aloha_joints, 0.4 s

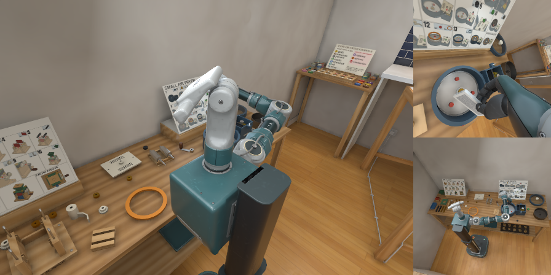R joints 110 80 -99 93 70 -102 60, 449 -505 225, -33 12 -94, 51 -82 -28, 3, tips 15 39 125, 23 57 125, 7 56 125, -10 43 56, -22 42 51. Torso joints 679. Base. Camera -234 347 815, 57 -61 -55, -71 -71 5
[1.913, 1.395, -1.722, 1.615, 1.219, -1.784, 1.054, 0.03, 0.015, 0.039, 0.125, 0.023, 0.057, 0.125, 0.007, 0.056, 0.125, -0.010, 0.043, 0.056, -0.022, 0.042, 0.051, 0.679, 0.000, 0.000, 0.000]

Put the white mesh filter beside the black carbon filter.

[1.900, 1.318, -1.744, 1.244, 1.195, -1.778, 1.056, 0.00, 0.015, 0.056, 0.118, 0.022, 0.049, 0.122, 0.006, 0.047, 0.122, -0.010, 0.043, 0.056, -0.021, 0.041, 0.051, 0.680, 0.000, 0.000, 0.000]
